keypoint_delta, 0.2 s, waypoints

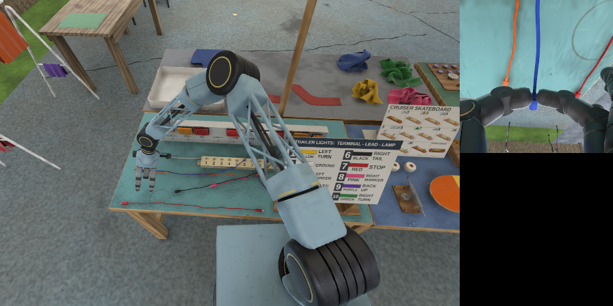R -418 963 526, -33 94 -9, 13 -5 -99, 4, tips 0 -17 158, 30 95 176, 0 10 161, -30 94 176. Base. Head -2 57. Camera 1909, 0 83 55, 100 0 0

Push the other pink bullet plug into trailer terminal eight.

R485555493500500498499501507t500510494i500500500m500484490 E500500
